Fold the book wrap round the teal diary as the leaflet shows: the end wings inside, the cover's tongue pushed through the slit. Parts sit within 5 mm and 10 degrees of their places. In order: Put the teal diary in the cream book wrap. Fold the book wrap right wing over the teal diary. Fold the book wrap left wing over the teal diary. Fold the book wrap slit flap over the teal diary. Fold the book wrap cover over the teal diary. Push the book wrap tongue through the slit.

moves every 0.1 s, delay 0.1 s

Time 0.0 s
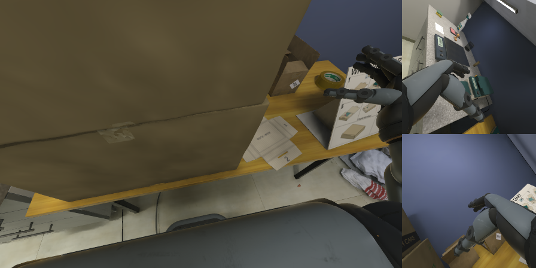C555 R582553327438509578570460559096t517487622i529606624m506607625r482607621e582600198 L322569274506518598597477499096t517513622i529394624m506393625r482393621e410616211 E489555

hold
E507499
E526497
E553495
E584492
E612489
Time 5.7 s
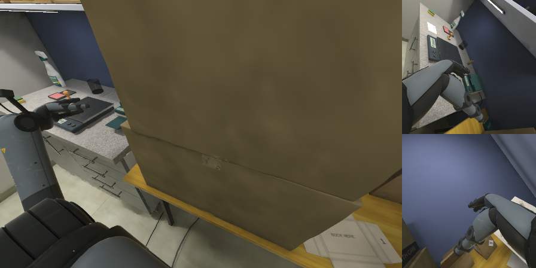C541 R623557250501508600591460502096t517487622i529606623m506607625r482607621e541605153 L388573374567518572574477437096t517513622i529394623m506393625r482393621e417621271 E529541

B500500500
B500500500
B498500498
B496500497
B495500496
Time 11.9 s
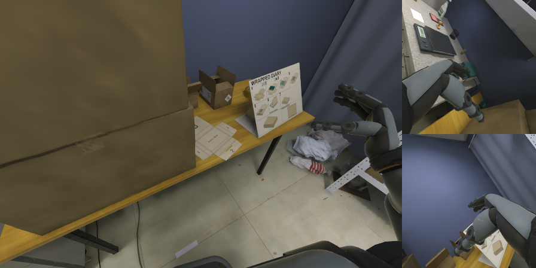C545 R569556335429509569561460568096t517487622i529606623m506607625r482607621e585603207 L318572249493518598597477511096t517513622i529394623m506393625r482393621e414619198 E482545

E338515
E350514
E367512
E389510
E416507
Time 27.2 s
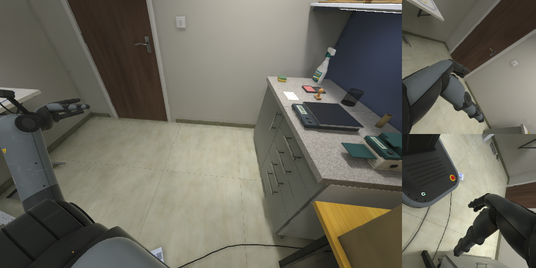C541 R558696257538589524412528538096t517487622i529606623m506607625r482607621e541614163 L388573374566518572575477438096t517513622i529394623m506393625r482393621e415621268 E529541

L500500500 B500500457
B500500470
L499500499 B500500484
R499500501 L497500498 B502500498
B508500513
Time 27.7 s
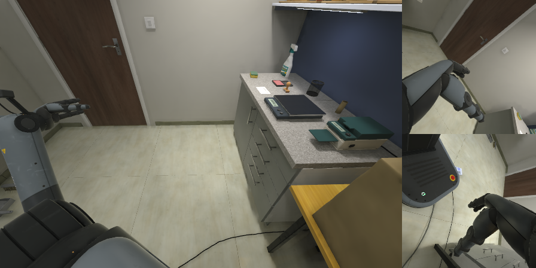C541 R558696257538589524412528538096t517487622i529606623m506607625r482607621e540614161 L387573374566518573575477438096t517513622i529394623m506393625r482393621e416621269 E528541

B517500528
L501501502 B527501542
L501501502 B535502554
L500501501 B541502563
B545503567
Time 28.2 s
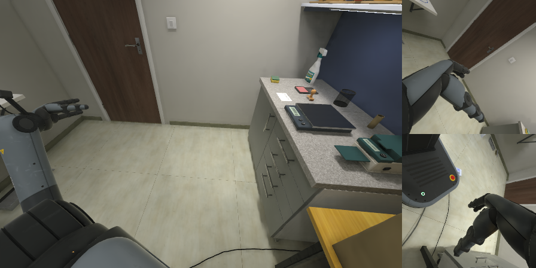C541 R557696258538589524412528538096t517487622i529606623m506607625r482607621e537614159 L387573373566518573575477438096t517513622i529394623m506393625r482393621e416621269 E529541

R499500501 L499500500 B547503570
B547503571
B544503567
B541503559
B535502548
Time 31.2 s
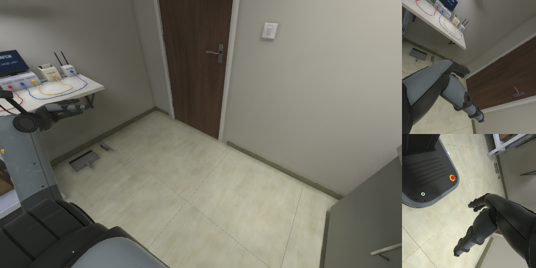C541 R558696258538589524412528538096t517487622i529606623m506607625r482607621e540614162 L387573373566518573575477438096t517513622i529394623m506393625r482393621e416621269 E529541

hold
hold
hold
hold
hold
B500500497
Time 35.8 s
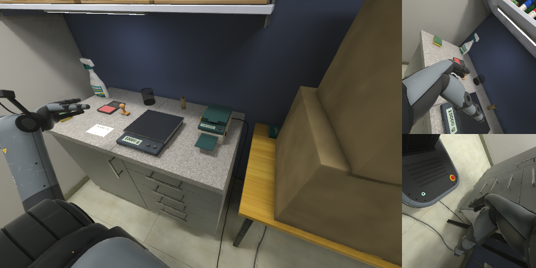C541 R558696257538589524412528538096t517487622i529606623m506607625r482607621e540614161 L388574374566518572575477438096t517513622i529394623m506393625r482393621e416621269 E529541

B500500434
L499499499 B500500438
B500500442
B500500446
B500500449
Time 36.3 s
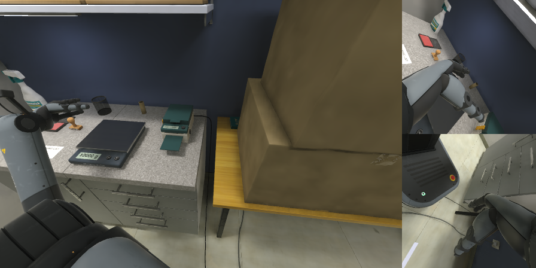C541 R558696257538589524412528538096t517487622i529606623m506607625r482607621e540614161 L388573374566518572575477438096t517513622i529394623m506393625r482393621e416621269 E529541

B500500452
B500500456
B500500461
R499500500 B500500465
L499500499 B500500469
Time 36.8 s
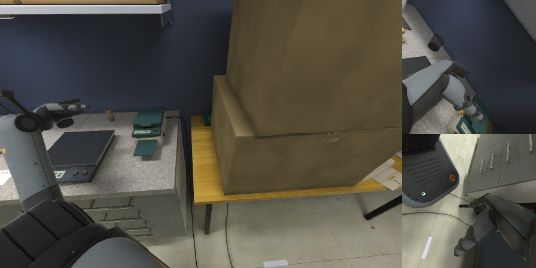C541 R558696257538589524412528538096t517487622i529606623m506607625r482607621e540614161 L388573374566519572575477438096t517513622i529394623m506393625r482393621e416621269 E529541

B500500474
B500500478
B500500483
R500500501 L499500499 B500501487
B501501492
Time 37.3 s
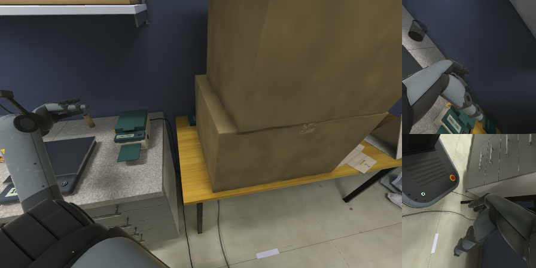C541 R558696257538589524412528538096t517487622i529606623m506607625r482607621e540614161 L387573374566518572575477438096t517513622i529394623m506393625r482393621e416621269 E529541

hold
B506501499
L500500500 B519500498
B534500496
B545500494
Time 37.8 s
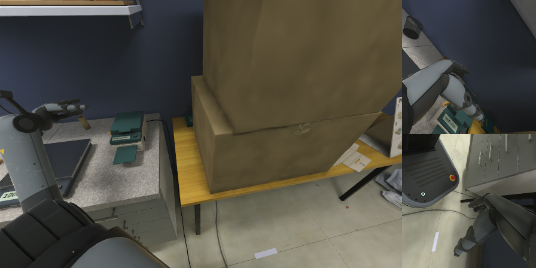C541 R558696259539589525412528538096t517487622i529606623m506607625r482607621e541614163 L387573374566518573575477438096t517513622i529394623m506393625r482393621e417621271 E529541

B553500493
B556500492
B553500493
B545500494
B534500495
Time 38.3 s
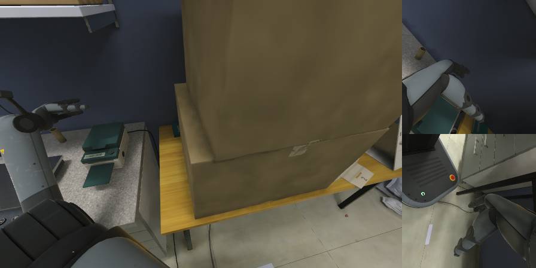C541 R557696257538589524412528538096t517487622i529606623m506607625r482607621e539614161 L387574373566519572575477438096t517513622i529394623m506393625r482393621e416621269 E529541

B519500497
hold
hold
hold
hold
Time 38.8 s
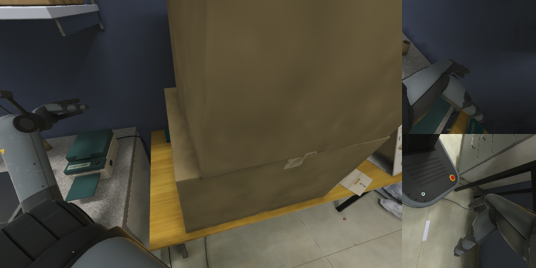C541 R558696258538589524412528538096t517487622i529606623m506607625r482607621e540614162 L387573373566518573575477438096t517513622i529394623m506393625r482393621e416621269 E529541

hold
hold
hold
hold
hold
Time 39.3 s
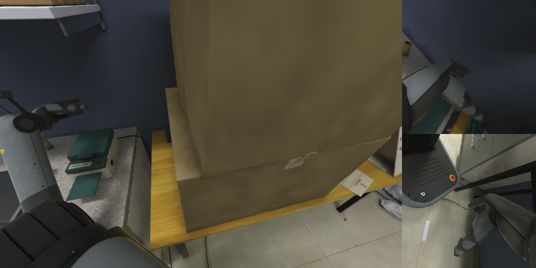C541 R558696258538589524412528538096t517487622i529606623m506607625r482607621e540614162 L387573373566518572575477438096t517513622i529394623m506393625r482393621e416621269 E529541

hold
Lt500501500i500499500
Lt500506498i501493497m500496498r500499499
Lt500514493i502484491m500489494r499492496
Lt500519488i502479485m500481487r498484490
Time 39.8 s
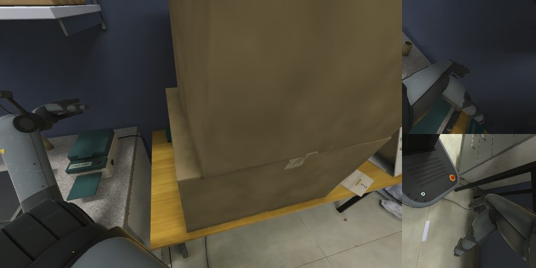C541 R558696258538589524412528538096t517487622i529606623m506607625r482607621e540614162 L387573373566518572575477438096t517516621i529391622m506391624r482392620e416621269 E529541

Lt500518487i502483486m500481486r498482488
Li501490491r499488491
Lt500506495i501495494m500493494r499494494
Lr499494495
hold
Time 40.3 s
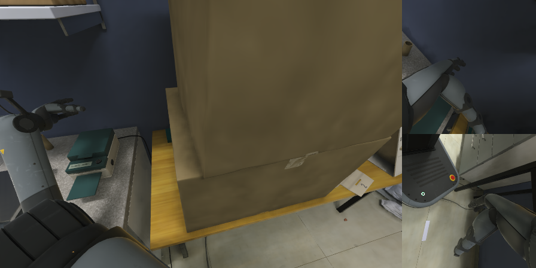C541 R558696258538589524412528538096t517487622i529606623m506607625r482607621e540614162 L387573373566518573575477438096t517536607i532371607m506370608r480373607e416621269 E529541

L501501501501501501500t500495503i499507506m500506505r501506505
L504503503502504504500t500492508i499511510m500512510r501513510
L509506507503508508500t500489509i499511509m500512510r501513510
L515509512505513513500t500488508i499512509m500512509r501512508
L519513515507517518500t500488506i499513508m500513508r501512507
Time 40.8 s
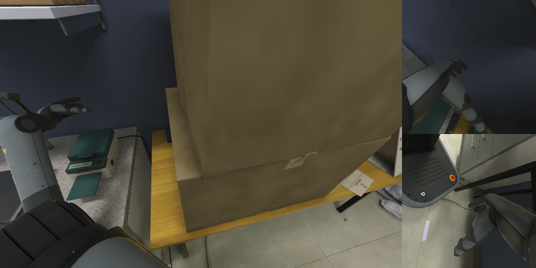C541 R558696258538589524412528538096t517487622i529606623m506607625r482607621e540614162 L390576376571522567570486430096t517528615i530381616m506380617r481382615e416621269 E529541

L523516518509521521500i499513507m500513506r501513505
L527518520510524523500i499514505m500513504r501512503
L528518521511524524500t500498501i499512503m500512502r501510501
L528517521511524524500t500498500m500511500r501512500
L528517521510524524500t500498501i499509500m500512500r501512500
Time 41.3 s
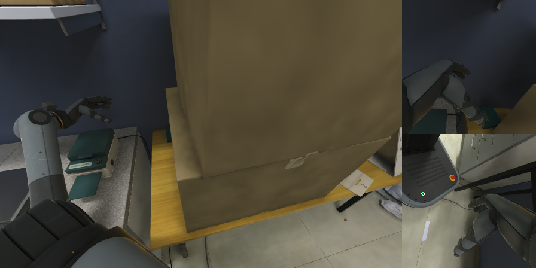C541 R558696258538589524412528538096t517487622i529606623m506607625r482607621e540614162 L405586385580545540533524408096t517517620i528401625m506400625r483401621e411617274 E529541

L528517520510523525500t500493503i499511500m500511500r501512500
L529517520511523525500t500489503i499510500m500505500r500505500
L530518520511524524500t500488503i500505500m500505500r500504500
L531519520510524524500t500491501i500503500m500504500
L531520521510524525500t500490500
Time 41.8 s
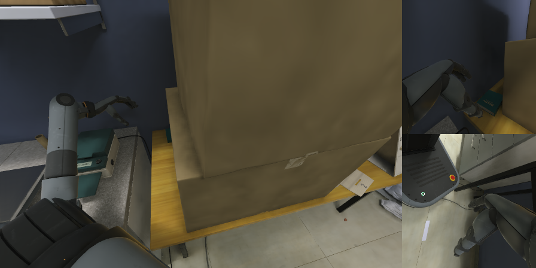C541 R558696258538589524412528538096t517487622i529606623m506607625r482607621e540614162 L420597396564575518473544414075t517505624i527414625m506412625r484413621e407609288 E529541

L531521522510524525500t500489500
L532522522511523524500t500498501i500502500m500501500
L534524522511523524500t500489501i499508500m500504500
L534525522510524525500t500497500i500499500m500500499
L533525522510524524500t500501499i500498500m500499500
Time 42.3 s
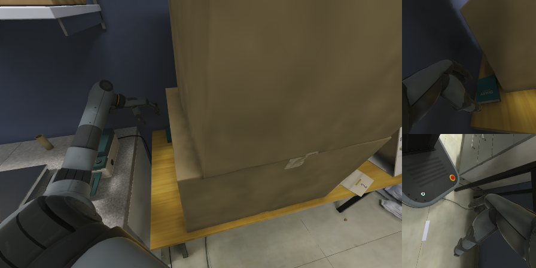C541 R558696258539589524412528538096t517487622i529606623m506607625r482607621e540614162 L437611408530595512421531447058t517493625i527419625m506416625r484414621e410598306 E529541

L534526522510522522500t500502499
L535528519509519520500t500497500i500503500m500501500
L534529516508515516500t501485499i499509499m500505499
L532528513506510510500t500499500i500499500m500501500
L526524509503506506500m500498500
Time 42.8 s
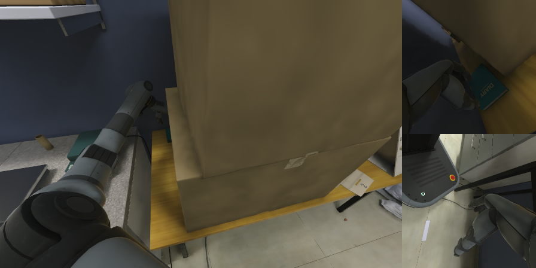C541 R557696258538589524412528538096t517487622i529606623m506607625r482607621e539614162 L455627419499598522401503483050t517486624i526421624m506418624r484414621e423591320 E529541

L519517505
L511510502
L504505500
hold
hold
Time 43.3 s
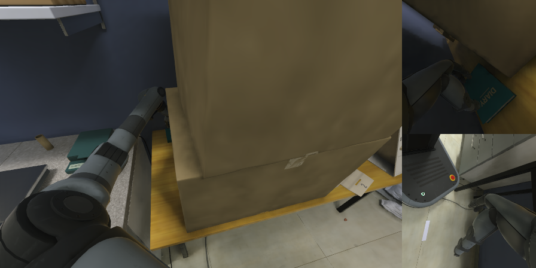C541 R558696258538589524412528538096t517487622i529606623m506607625r482607621e540614162 L462633422497597524401500486060t517492624i527415625m506415624r484414621e429592323 E529541

L499505501500500499500
L498512502500501498500
L498516503501501497500
L498518503501501496500
L498515502
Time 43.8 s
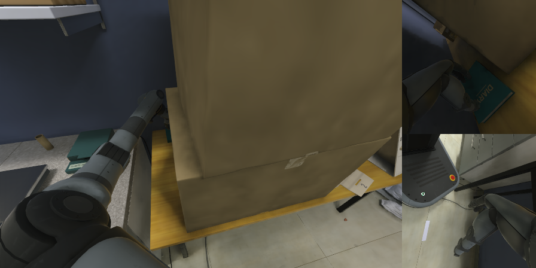C541 R558696258538589524412528538096t517487622i529606623m506607625r482607621e540614162 L461639423500597524401504488060t517492624i527415625m506415624r484414621e431592323 E529541

L499511501
L499509500
L499511500
hold
L499510500499500499500
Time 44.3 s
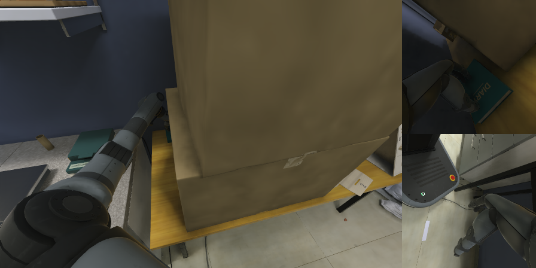C541 R557696258538589524412527538096t517487622i529606623m506607625r482607621e539614163 L461642424501597525401504488061t516493624i527415625m506415624r484414621e432592325 E529541

Lt501499500
hold
Li500499500
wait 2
R499500502 Lt502498500
hold
R500500502
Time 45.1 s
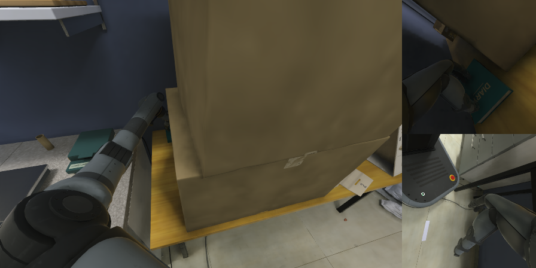C541 R557696258538589524412527538096t517487622i529606623m506607625r482607621e539614163 L461642424501597525401504488061t516492623i527415625m506415624r484414621e432592325 E529541

hold
L499510500
L499508500
L499505500t503498501i500500499
L498503500
L495503499498500499500
L492504497498499499500i500500501
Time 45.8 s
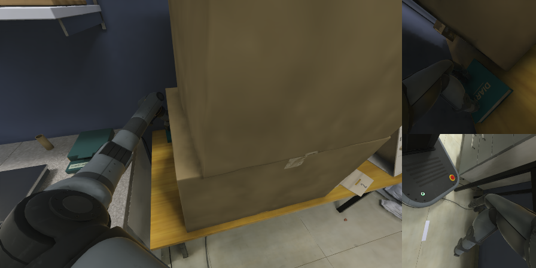C541 R557696258538589524412528538096t517487622i529606623m506607625r482607621e540614162 L460641423501597525401504488060t517492624i527415624m506415624r484414621e432592324 E529541

L490504496498497499500i500500501
L489504494497495499500t502503500
L488504494497493499500t502504500
L488504494497490499500t502505500
L487504493497487499500t502505500
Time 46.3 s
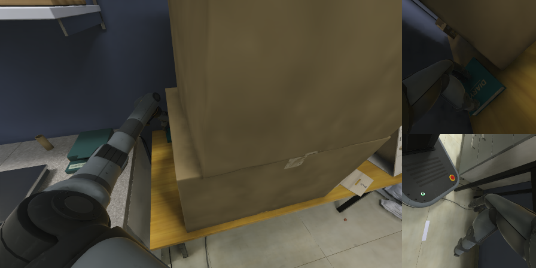C541 R557696258538589524412528538096t517487622i529606623m506607625r482607621e540614162 L456641421500598521402504481057t517488624i527415625m506415624r484414621e429593322 E529541

L487503492497485500500t499501500
L488502491497482500500t498500500
L488503490497479500500i500503500
L488503490497476499500i500504500
L488503490497474499500
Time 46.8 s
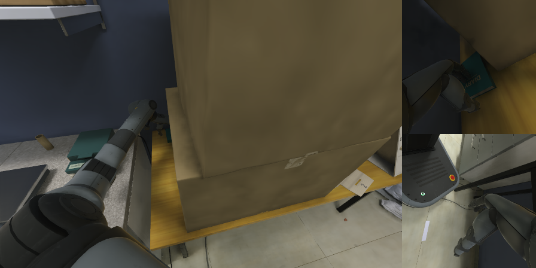C541 R557696258538589524412528538096t517487622i529606623m506607625r482607621e540614162 L449642417496599516413505451062t517492624i527412625m506415624r484414621e420600313 E529541

L490503490497473499500
L491502490497473499500i500504500
L491502490497473499500
L492503491497474499500
L493503491497475498500
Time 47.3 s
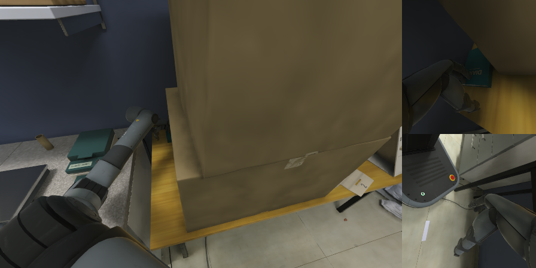C541 R557696258538589524412528538096t517487622i529606623m506607625r482607621e540614162 L444642411495599508447504415061t517492624i527415625m506415624r484414621e417608301 E529541

L493503492498477498500
L493502493498480499500
L494502493498483499500
L495502494499486498500i500501500
L496500495499490498500i500498500
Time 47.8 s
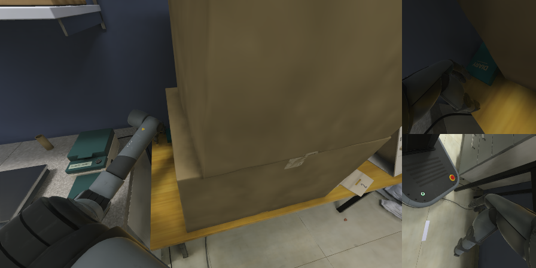C541 R557696258538589524412528538096t517487622i529606623m506607625r482607621e540614162 L440642407497600504485503401060t517492624i527417625m506415624r484414621e419613296 E529541

L496500496499493499500
L497500497500495499500
L498500497500497499500
L499498498499499499500
L499495499
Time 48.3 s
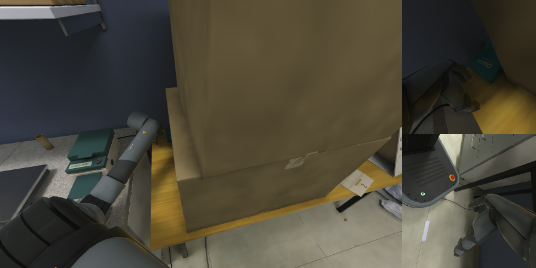C541 R557696258538589524412528538096t517487622i529606623m506607625r482607621e540614162 L439643405500600503498503400061t517492624i527415625m506415624r484414621e421615293 E529541

L500490500500500500500
L500486500
L500488500
hold
hold
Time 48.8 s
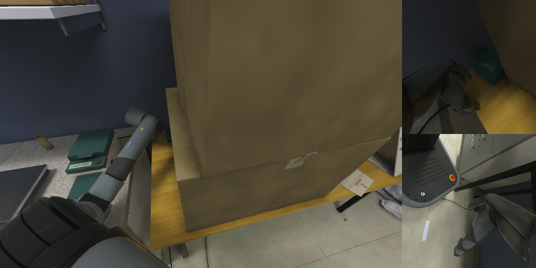C541 R557696258538589524412528538096t517487622i529606623m506607625r482607621e540614162 L439638405500600502498502400061t517492624i527415625m506415624r484414621e420614295 E529541

L500500500
hold
hold
hold
R500500499
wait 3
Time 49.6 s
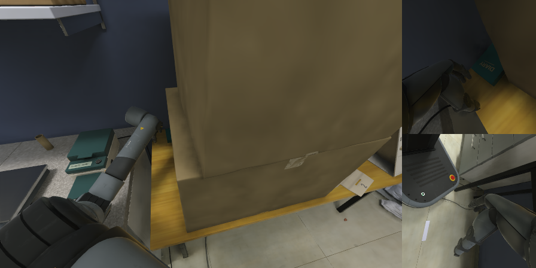C541 R557696258538589524412528538096t517487622i529606623m506607625r482607621e540614162 L439637405500600502498502400061t517492624i527415625m506415624r484414621e420614295 E529541

Lt498509501i500496501m500486500r499488500
Lt498516499i501486499r499487499
Lt497521496i501486498m500486499r499487499
Lt497523492i501486497m500486498r499487497
Lt498519493i501487497m500486498r499487497
Lt498514494i501487496m500486497r499487496
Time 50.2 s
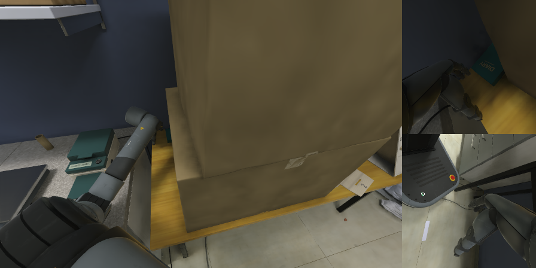C541 R557696258538589524412528538096t517487622i529606623m506607625r482607621e540614162 L439637405500600502498502400096t514514621i528400623m506397624r483399620e420614295 E529541

Li501487495m500486496r499487495
Li501487494m500486495r499487494
Li501488493m500487495r499488494
Li501488493m500491496r499491495
Li501488492m500493497r499494497
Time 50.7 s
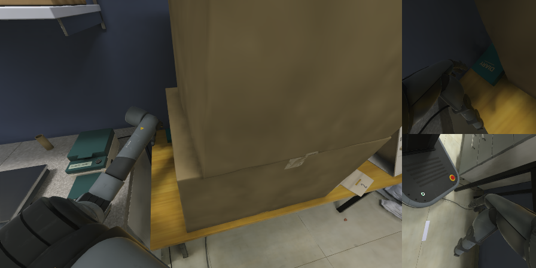C541 R557696258538589524412528538096t517487622i529606623m506607625r482607621e540614162 L439637404500600502498502400096t513523617i531380616m506375618r480378612e420614295 E529541

Li501489492m500495499r500496498
Li501492494m500496499r500496499
L501501501500504500500m500496499r500497499
L501501501500508501500m500495498r500496498
L502502503500514501500i500498498r500496497
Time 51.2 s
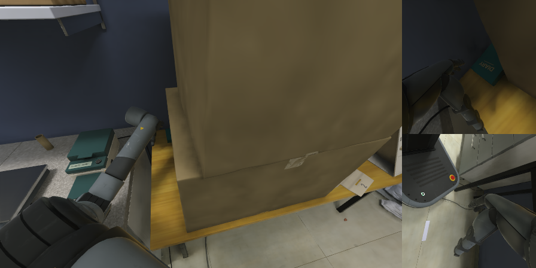C541 R557696258538589524412528538096t517487622i529606623m506607625r482607621e540614162 L439638405500600502496502400096t512524617i532365605m506366615r480369608e420614295 E529541

L503503504500520501500m500495498r500496497
L504504505500523502500m500496497r500496498
L504504505501525502500m500496497
L505504505500526502500m500497498
L507504507500526502500
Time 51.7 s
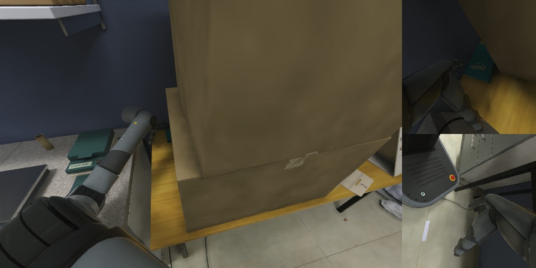C541 R557696258538589524412528538096t517487622i529606623m506607625r482607621e540614162 L440639407497600503459501409096t512525616i532364604m506358611r479363605e415609298 E529541

L510503509501525501500
L513502511501525501500
L516502512501525501500
L518502513502525500500
L522503513502522500500
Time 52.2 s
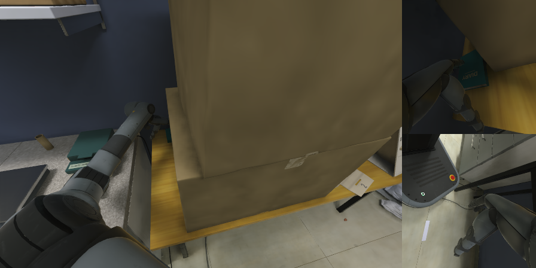C541 R558696258538589524412528538096t517487622i529606623m506607625r482607621e540614162 L447641412496600505421500439096t512525616i532364604m506356610r479363605e418601310 E529541

L527503513501518501500
L530503513501514501500
L530502512500510500500
L524502509500506500500
L515500506501503500500
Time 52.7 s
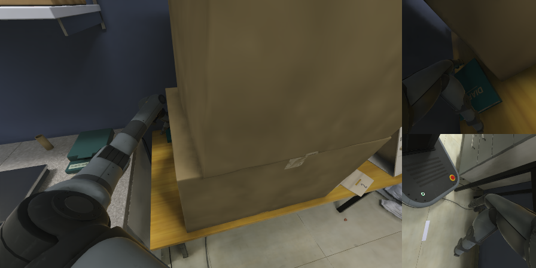C541 R557696258538589524412528538096t517487622i529606623m506607625r482607621e540614162 L461643420497600508405500468096t512525616i532364604m506356610r479363605e432593323 E529541

L507500502
L501500500500501500500
L500500500
hold
Lt503500500i498518512m500514506r502517509
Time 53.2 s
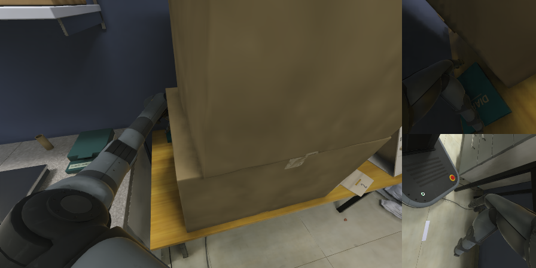C541 R558696258538589524412528538096t517487622i529606623m506607625r482607621e540614162 L465644421497600508404500471096t512526616i532364604m506356610r479363605e436592326 E529541

Lt505505497i499513508m500517504r501513505
Lt504509492i500503500m500513499r500503497
Lt502509492m500500493
Lt501506494i501495494m500497494
Lt500503497i500498497m500497496r500498497
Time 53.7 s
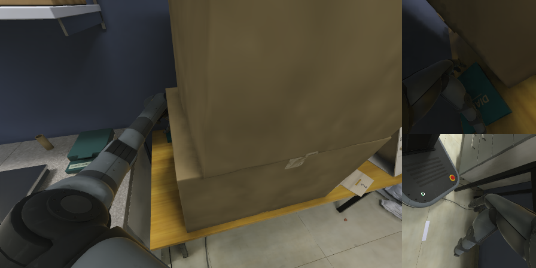C541 R557696258538589524412528538096t517487622i529606623m506607625r482607621e540614162 L465644421497600508404500471096t516534609i531373610m506372611r480372606e436592326 E529541

Li500499498r500499499
Lt500501499
hold
Li499504505m500504506r500504505
Li500497499r500502504
Li501495497
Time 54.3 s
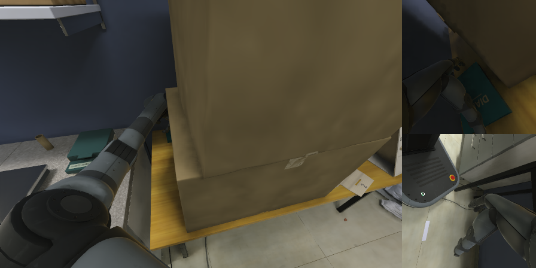C541 R557696258538589524412528538096t517487622i529606623m506607625r482607621e540614162 L465644421497600508404500471096t517537606i532372608m506371610r480371606e436592326 E529541

Li501492494m500502504r500497499
Li501494496r500496498
Li501496497m500499502r500496498
Li500496496m500497500r500496498
Li500496497m500496500r500497498
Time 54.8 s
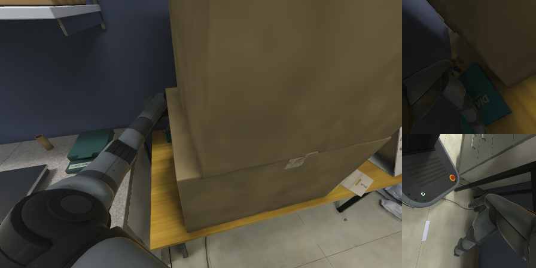C541 R557696258538589524412528538096t517487622i529606623m506607625r482607621e540614162 L465644421497600508404500471096t517537606i533363602m506372616r479367606e436592326 E529541

Lm500496499r500497498
Lm500495499r500497498
Lm500495498
Li500500499m500495498r500497498
Li500499499m500495498r500497498
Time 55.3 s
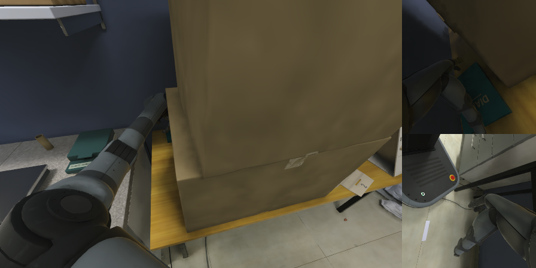C541 R557696258538589524412528538096t517487622i529606623m506607625r482607621e540614162 L465644421497600508404500471096t517537606i533359599m506365614r479362603e436592326 E529541

Li500500499m500496498r500497498
L498504500499499500500m500496498
L497508501497499499500i500501501m500496498
L499511501m500496498
L500511500m500496498
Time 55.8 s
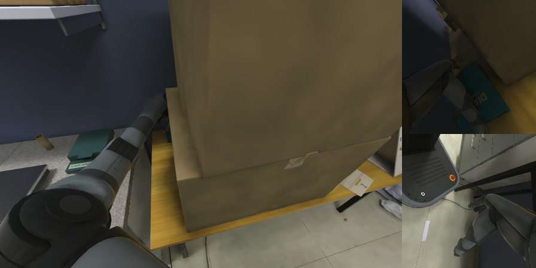C541 R558696258538589524412528538096t517487622i529606623m506607625r482607621e540614162 L465646421498600506404500470096t517537606i533359599m506357610r478359600e437590327 E529541

L500512499499500500500m500497498
L500511500
L501512500m500499499
L500513500
L500513500
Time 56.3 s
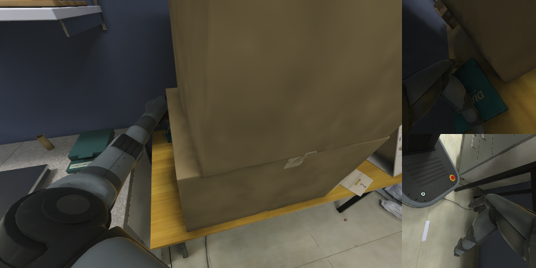C541 R557696258538589524412527538096t517487622i529606623m506607625r482607621e539614163 L464650422497600505405498470096t517537606i533359599m506354608r478359600e441589330 E529541

hold
R500500501
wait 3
R500500502
R500500503
hold
